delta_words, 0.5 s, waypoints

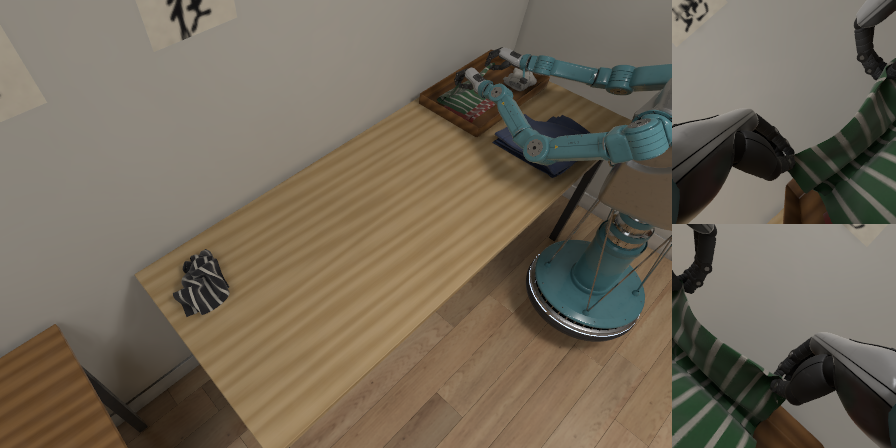R 624 1106 1736, -51 74 44, -57 -67 48, 0, tips 18 41 123, 22 56 125, 4 56 125. L 478 1099 1597, -36 74 56, 41 67 -62, 0, tips 14 -43 122, 20 -56 125, 4 -54 124. Base. Camera 1223, -1 78 63, 100 2 0

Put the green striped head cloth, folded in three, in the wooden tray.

R right 26 down 34 near 29 tipnear 3 cw 3 tipright 3t500515494i498489496m501495498 L right 28 down 37 near 32 tipnear 4 ccw 3 tipright 2t502486494i500512495m500503498
